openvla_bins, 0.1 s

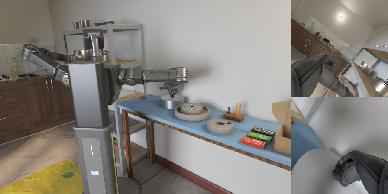R 227 -6 1665, 15 84 52, 33 -54 77, 12, tips 15 29 102, 20 55 106, 5 52 105, -9 36 47, -18 35 43. L -618 -327 1697, 21 -14 97, 98 7 -20, 81, tips 13 10 103, 18 -89 104, 3 -89 105, -11 -90 102, -24 -88 86. Base. Camera 556, -5 -96 -28

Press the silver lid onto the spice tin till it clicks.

128 130 128 128 128 128 0 128 128 128 128 128 128 128 128 128 128 128 128 128 128 128 128 128 128 128 128 128 255 128 128 128 128 128 128 128 128 128 128 128 128 128 128 128 128 128 128
